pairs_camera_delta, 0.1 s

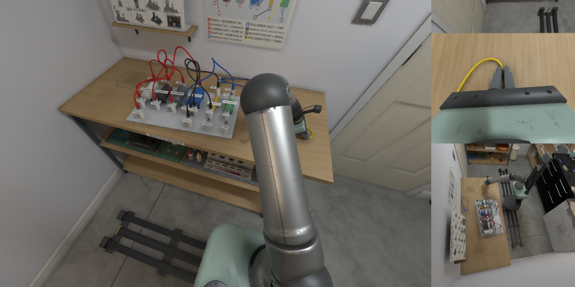R 415 -34 774, 63 56 54, -20 79 -58, 5. Base. Camera 1421, 0 -59 -80

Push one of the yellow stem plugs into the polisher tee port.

position x=+1 y=+2 z=+2 rotation rx=+0.0 ry=-0.1 rz=+0.0 grip=-5
